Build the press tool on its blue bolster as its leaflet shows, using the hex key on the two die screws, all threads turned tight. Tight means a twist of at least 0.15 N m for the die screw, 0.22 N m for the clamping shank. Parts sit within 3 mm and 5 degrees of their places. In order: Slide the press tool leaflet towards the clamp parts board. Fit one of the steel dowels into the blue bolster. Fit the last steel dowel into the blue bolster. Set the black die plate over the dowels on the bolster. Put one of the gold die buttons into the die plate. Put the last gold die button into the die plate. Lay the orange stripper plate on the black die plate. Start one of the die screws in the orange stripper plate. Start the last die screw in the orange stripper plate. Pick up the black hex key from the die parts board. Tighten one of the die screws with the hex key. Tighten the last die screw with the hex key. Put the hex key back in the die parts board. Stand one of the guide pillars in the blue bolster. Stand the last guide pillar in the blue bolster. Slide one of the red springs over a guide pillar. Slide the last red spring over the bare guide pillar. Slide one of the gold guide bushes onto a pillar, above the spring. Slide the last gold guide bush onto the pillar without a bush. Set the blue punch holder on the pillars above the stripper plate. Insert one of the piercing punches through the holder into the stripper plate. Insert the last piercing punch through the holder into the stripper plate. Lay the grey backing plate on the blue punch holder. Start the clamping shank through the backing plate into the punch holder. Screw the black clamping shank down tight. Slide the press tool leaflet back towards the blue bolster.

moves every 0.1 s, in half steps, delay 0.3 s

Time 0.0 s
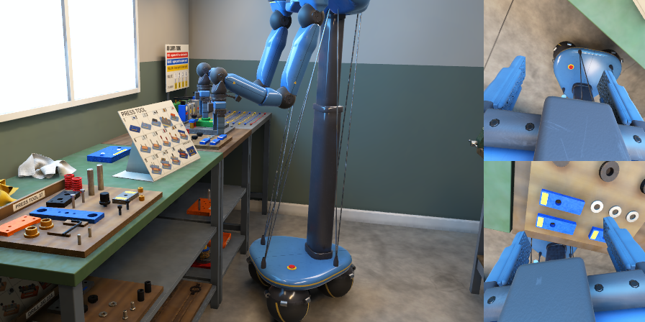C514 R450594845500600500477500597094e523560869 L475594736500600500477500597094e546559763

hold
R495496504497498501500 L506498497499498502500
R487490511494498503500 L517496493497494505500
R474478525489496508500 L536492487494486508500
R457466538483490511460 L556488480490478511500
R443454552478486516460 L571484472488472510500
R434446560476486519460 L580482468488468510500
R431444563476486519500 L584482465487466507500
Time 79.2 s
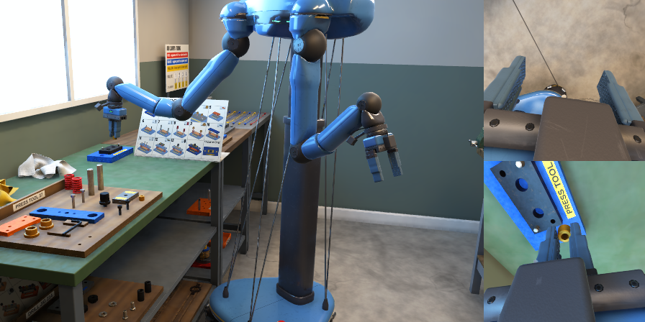C514 R355608766496600501590504456017e435573748 L612599586526592470424500434094e554593652

R489538530
R495528509
R498516499
hold
hold
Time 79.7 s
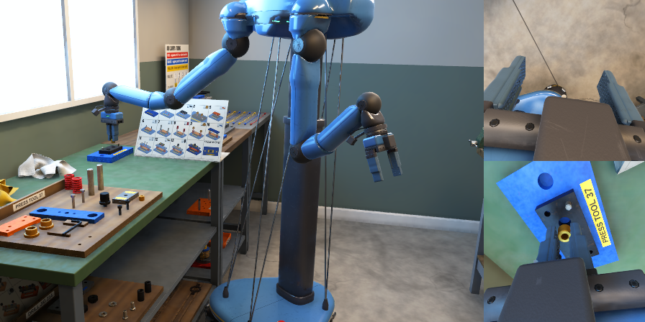C514 R349616781500600500589500454017e426562758 L612599586526592470424500434094e554593652

hold
R501504498501500498500
R503508499
R500510500
R500510500
R500506500
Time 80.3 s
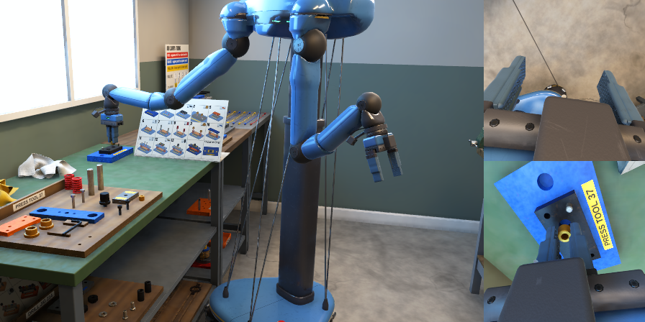C514 R349618781500600501589500454017e426562758 L612599586526592470424500434094e554593652

R500504500
hold
R500502500
hold
R503502499
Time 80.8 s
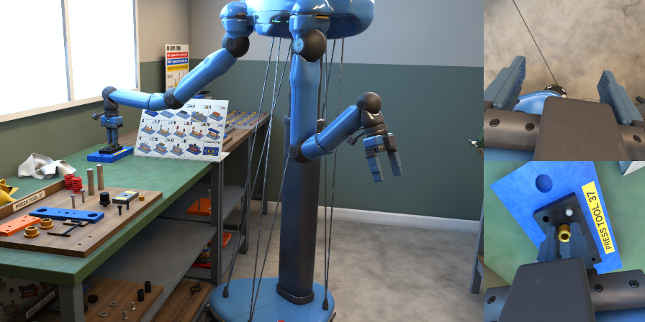C514 R349620781500600501589500454017e426562758 L612599586526592470424500434094e554593652

hold
R500502500
hold
hold
R500502500
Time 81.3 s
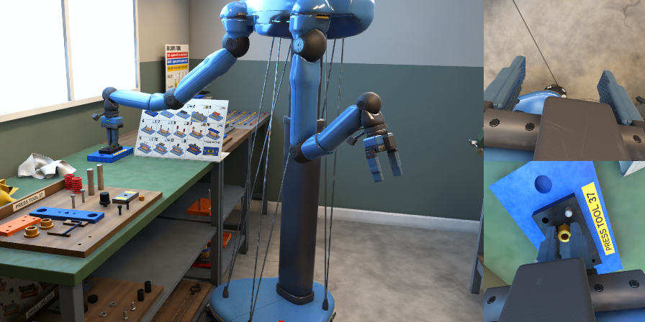C514 R349621781500600501589500454017e426562758 L612599586526592470424500434094e554593652

R500504500
R500504500
R500504500
R500504500
R500502500500500500511
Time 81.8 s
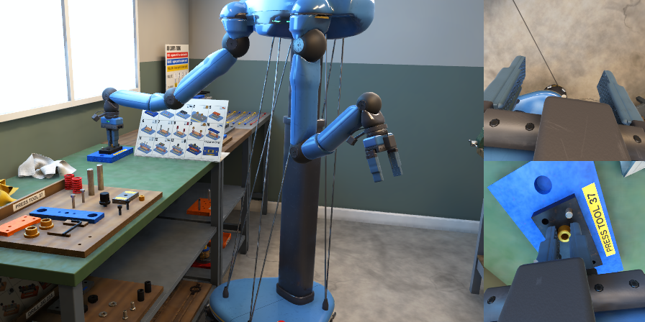C514 R349622781501600501589500454017e426562758 L612599586526592470424500434094e554593652

hold
R500500500
hold
hold
hold
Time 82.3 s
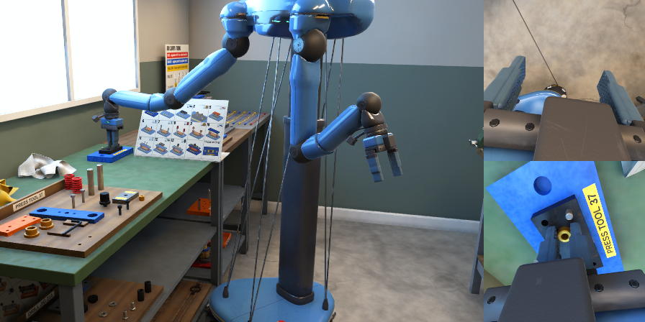C514 R349623781501600501589500454017e426562758 L612599586526592470424500434094e554593652

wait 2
R501488498
R502474496500498500500
R507456483500494500500
R514446465501488503500
R524452438502478505500
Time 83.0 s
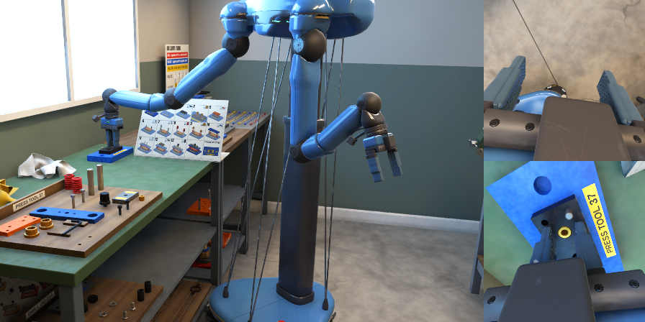C514 R349622781501600501589500454028e426562758 L612599586526592470424500434094e554593652

R534466418502470505500
R538480407501468507500
R537492404502466510500
R535500403503466511500
R534502405502468510500
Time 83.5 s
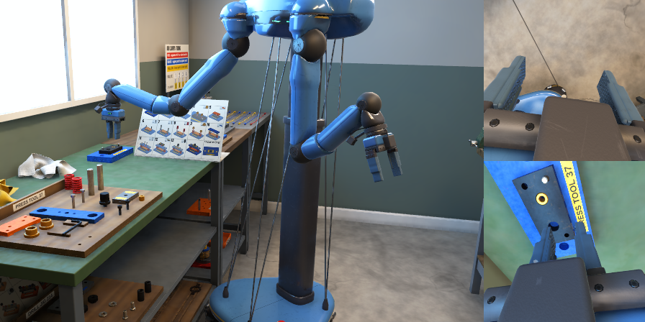C514 R354610768497600502595504469028e432570751 L612599586526592470424500434094e554593652

R537502404501466507500
R538502402501466507504
R538500402502466505500
R540500403500466504500
R540502402500466504500
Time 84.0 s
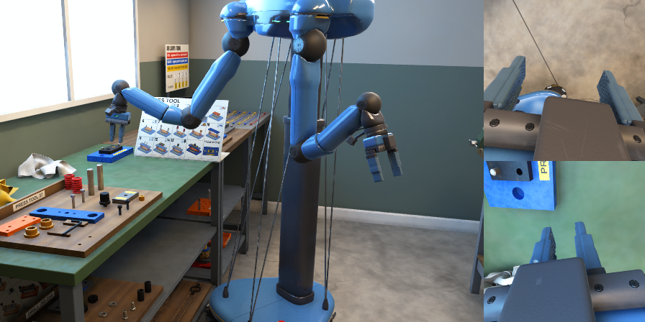C514 R364609742486599501599514500028e446581739 L612599586526592470424500434094e554593652

R538502402501466503500
R538500402500466500500
R540502402500466500500
R540502402499466502500
R540500403500466500500
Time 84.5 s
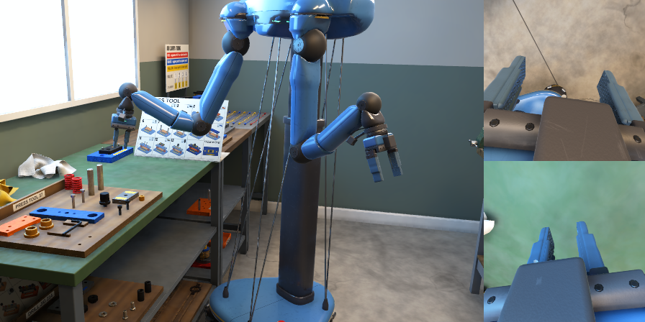C514 R375609714482598498593518532032e456586731 L612599586526592470424500434094e554593652

R540500402501466498500
R540502402501466498500
R540502403501466498500
R540500403501466498500
R540500402502466496500
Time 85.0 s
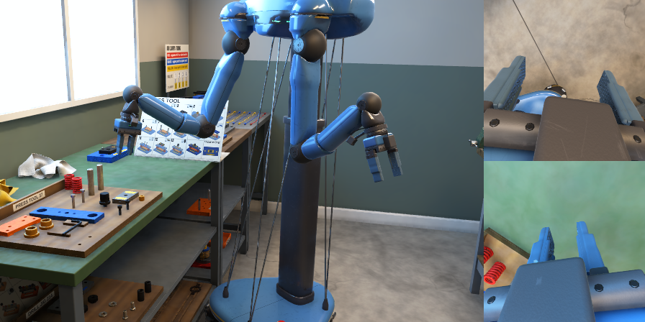C514 R386610687483598493577518561032e460587723 L612599586526592470424500434094e554593652

R542500402504466497500
R541500404504464497500
R541502404505466496500
R541500404505466494500
R542500407507466495500
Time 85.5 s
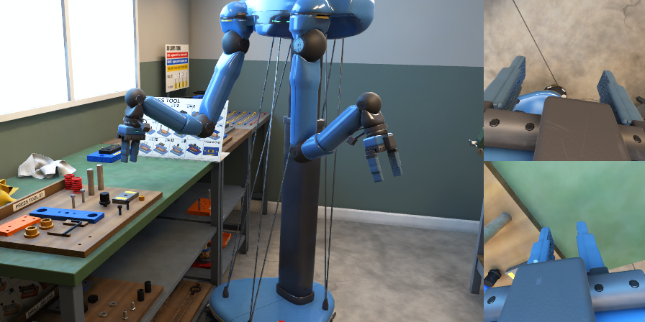C514 R397610660488599491554514583032e460584712 L612599586526592470424500434094e554593652

R541502409508466493500
R541504409508466493500
R539510408507468495500
R539520410507468495500
R533534425504474497500
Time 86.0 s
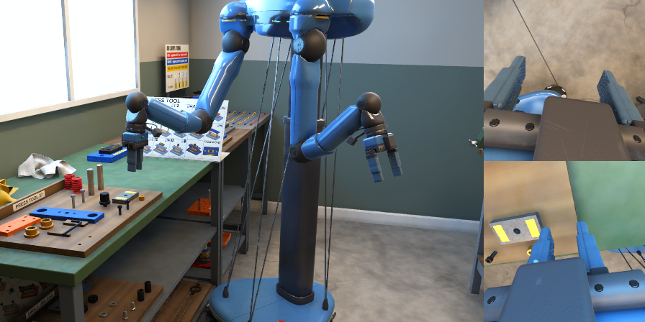C514 R408611634496600495524506597032e458576696 L612599586526592470424500434094e554593652

R524542445501480498500
R513540471
R504528488498496499500
R498514499
R497504501
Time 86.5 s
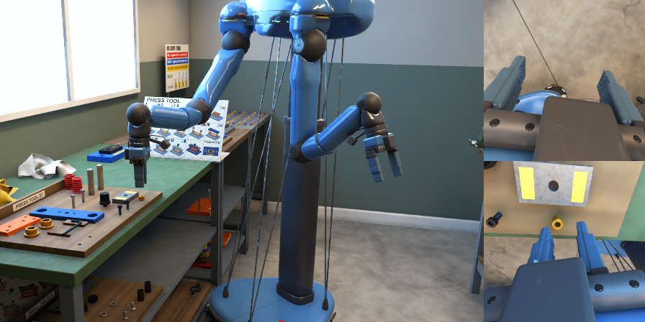C514 R418618612500600501497499600032e458564680 L612600586526592470424500434094e554593652

hold
hold
R500502500
R499508502
R499514502
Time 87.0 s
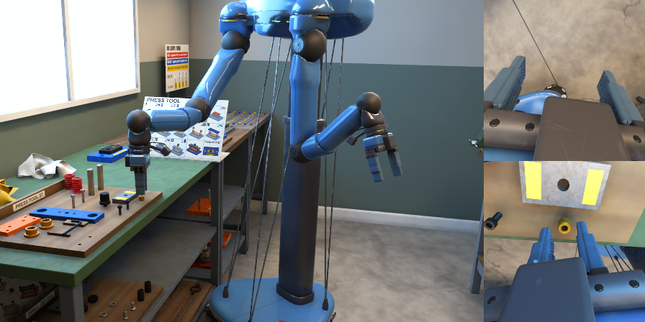C514 R418622610501600500496500600032e458563679 L612599586526592470424500434094e554593652

R499518502499500502500
R498516499
R500510500
R500504500
hold
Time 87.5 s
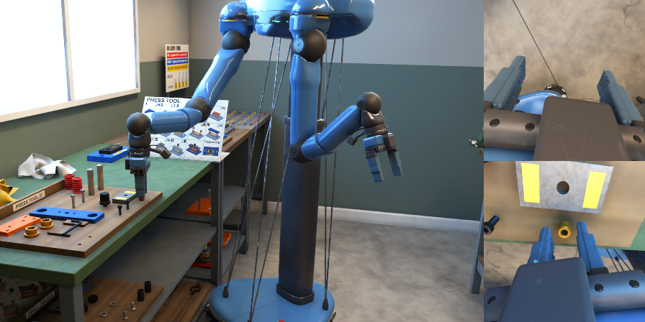C514 R418625610500600500496500600032e458564680 L612599586526592470424500434094e554593652

hold
R500500500500500500468
hold
hold
hold
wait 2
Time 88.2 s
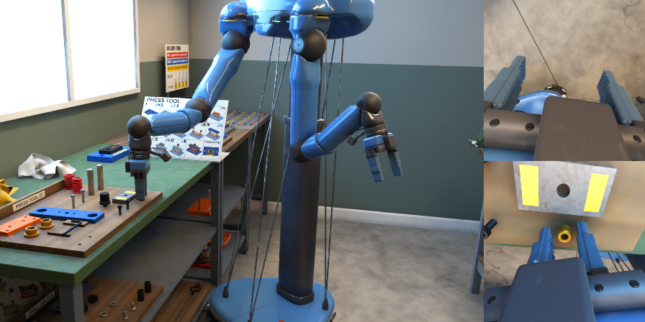C514 R418627610500600500496500600032e458563680 L612599586526592470424500434094e554593652

hold
hold
R500486500
R500474504
R492458520
R481448540500498500500
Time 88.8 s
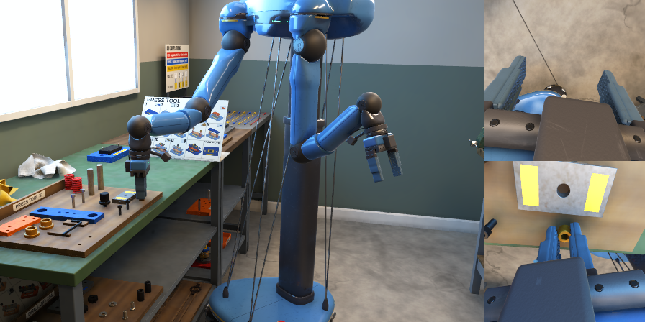C514 R418626610500600500496500600017e458563680 L612600586526592470424500434094e554593652

R471454564500496500500
R463466584497496501500
R456480592495496504500
R455490594495496506500
R455494594496496507500
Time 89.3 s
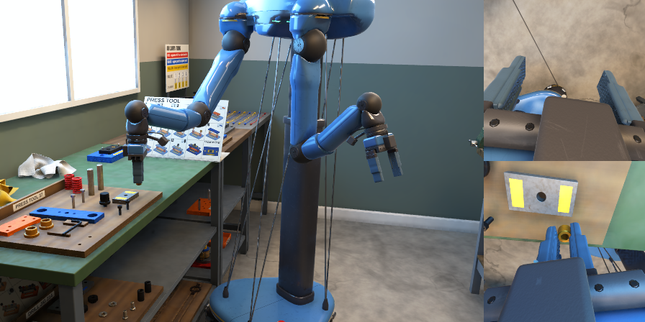C514 R413615621499600499494501600016e458569685 L612600586526592470424500434094e554593652

R455494594496496507500
R455496594496496507500
R454496596498496508500
R454496596499496506500
R454496596499496506500
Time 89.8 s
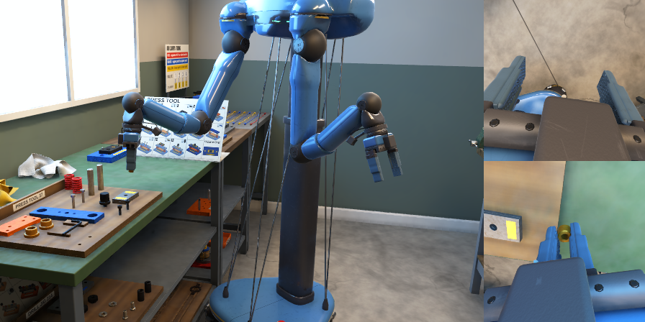C514 R401612647494600493490506599016e458579703 L612600586526592470424500434094e554593652

R455494594501496507500
R457494595503496506500
R456494597504496505500
R456496597504496505500
R454496596504496505500
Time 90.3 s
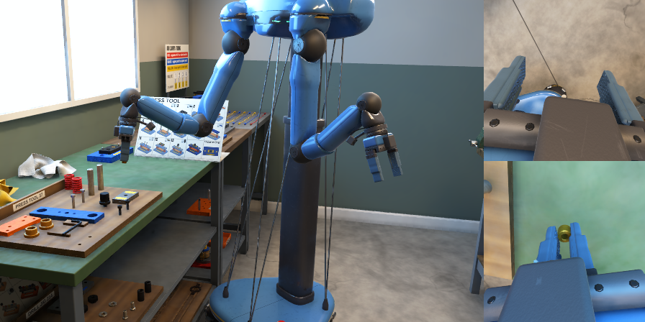C514 R388611673488599492485506599016e458584716 L612599586526592470424500434094e554593652

R457496595504496505500
R457494595505496503500
R456494597506496501500
R456494597505498498500
R456496597505498498500
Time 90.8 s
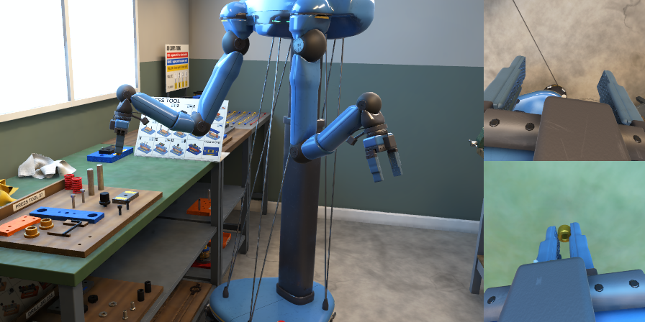C514 R376610700484599494481502598016e455585725 L612599586526592470424500434094e554593652

R459496596505496498500
R459494596505496496500
R459494596505496494500
R459494596504496493500
R460496594503496490500
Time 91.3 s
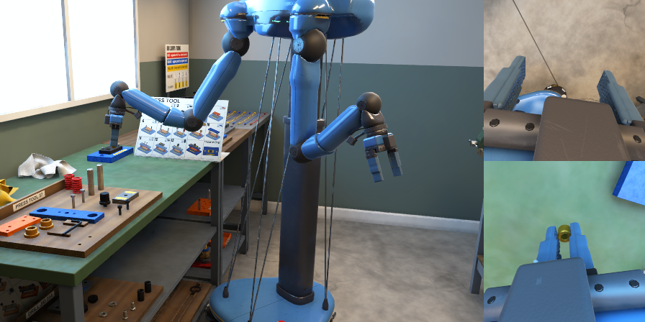C514 R364609727486599498477499597016e447582733 L612599586526592470424500434094e554593652

R460498594502496488500
R461504595501496489500
R461512592501496494500
R467528575500496496500
R475540557
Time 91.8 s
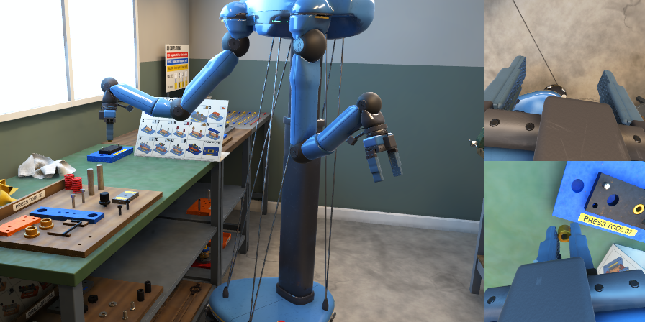C514 R353608754496600500473499596016e433572744 L612599586526592470424500434094e554593652

R486538531
R494528511502500501500
R500516500
hold
hold
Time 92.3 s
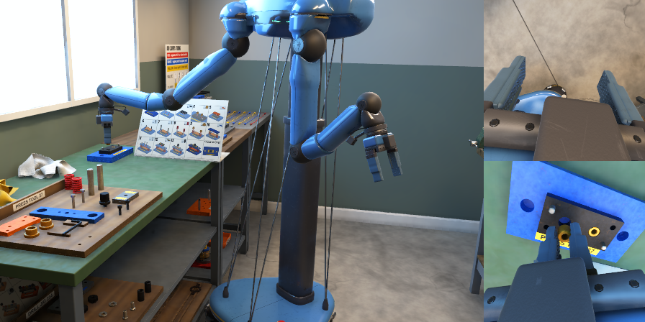C514 R346616770500600500471500596016e425563753 L612599586526592470424500434094e554593652

hold
R500504500
R500508500
R500510500
R500510500
R500506500
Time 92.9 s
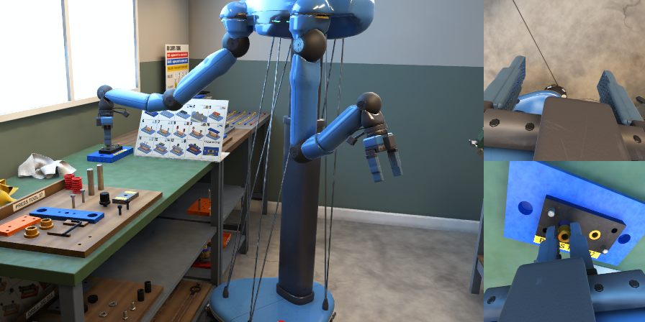C514 R347618769500600500471500596016e425563752 L612599586526592470424500434094e554593652

R500504500
hold
R500502500
R500502500
R500502500
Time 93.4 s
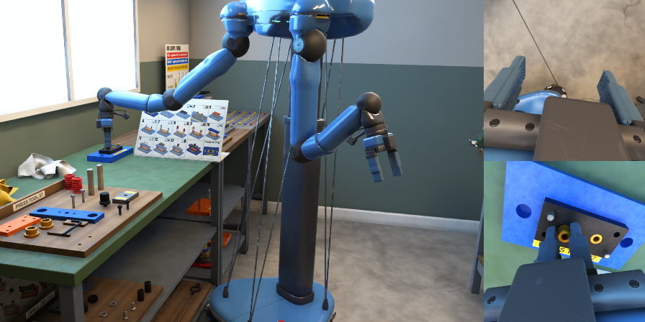C514 R346621769500600500471500596016e425563752 L612599586526592470424500434094e554593652

hold
R500502500
hold
hold
R500500500
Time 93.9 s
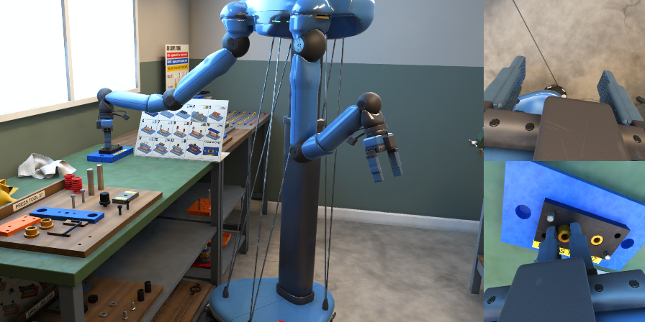C514 R346621769499600500471500596016e425563752 L612600586526592470424500434094e554593652

R500502500
R500504500
R500506500
hold
R500502500500500500511
R500502500
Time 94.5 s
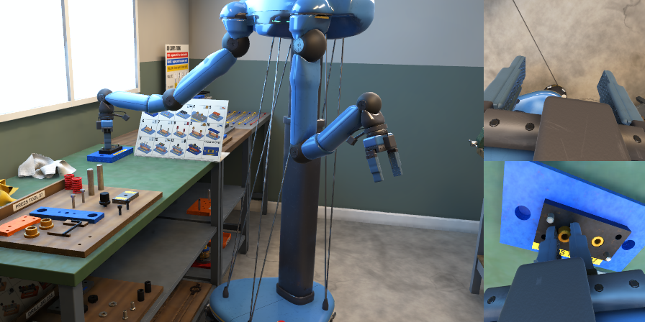C514 R346622769500600500471500596016e425563752 L612599586526592470424500434094e554593652

hold
hold
hold
hold
hold
